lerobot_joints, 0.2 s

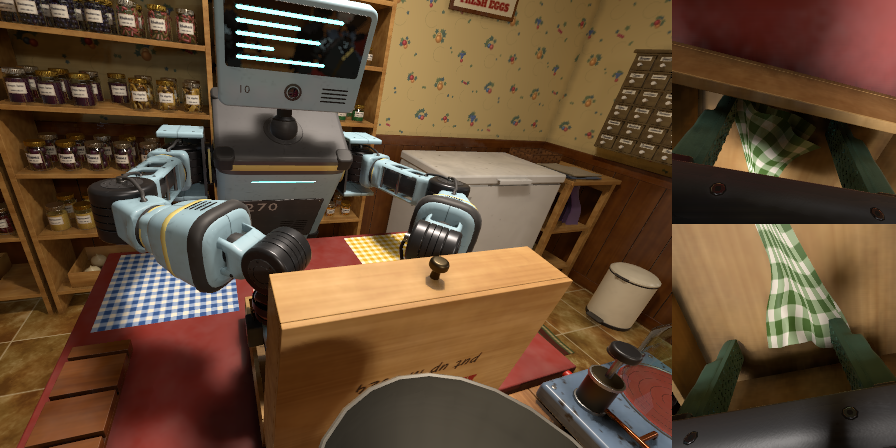R joints 127 15 -89 64 -87 92 -41, 630 -93 21, 1 3 -100, 100 1 1, 72. L joints 126 21 -86 67 -88 95 -42, 628 133 21, -1 -3 -100, 100 2 -1, 73. Torso joints 310. Base. Camera 978 -167 468, -83 34 -45, 32 94 11
{"right_j1.pos": 127.2, "right_j2.pos": 15.4, "right_j3.pos": -88.8, "right_j4.pos": 64.5, "right_j5.pos": -86.7, "right_j6.pos": 91.9, "right_j7.pos": -41.5, "right_grip.pos": 65, "left_j1.pos": 125.6, "left_j2.pos": 20.6, "left_j3.pos": -86.0, "left_j4.pos": 67.0, "left_j5.pos": -88.1, "left_j6.pos": 94.5, "left_j7.pos": -42.4, "left_grip.pos": 67, "t1.pos": 310.2, "forward.pos": 0.0, "left.pos": 0.0, "turn_left.pos": 0.0}

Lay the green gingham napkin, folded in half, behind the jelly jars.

{"right_j1.pos": 126.2, "right_j2.pos": 14.7, "right_j3.pos": -89.2, "right_j4.pos": 62.4, "right_j5.pos": -86.4, "right_j6.pos": 92.2, "right_j7.pos": -42.4, "right_grip.pos": 67, "left_j1.pos": 124.9, "left_j2.pos": 20.8, "left_j3.pos": -86.5, "left_j4.pos": 67.3, "left_j5.pos": -88.8, "left_j6.pos": 93.6, "left_j7.pos": -42.6, "left_grip.pos": 68, "t1.pos": 309.5, "forward.pos": 0.0, "left.pos": 0.1, "turn_left.pos": 0.0}
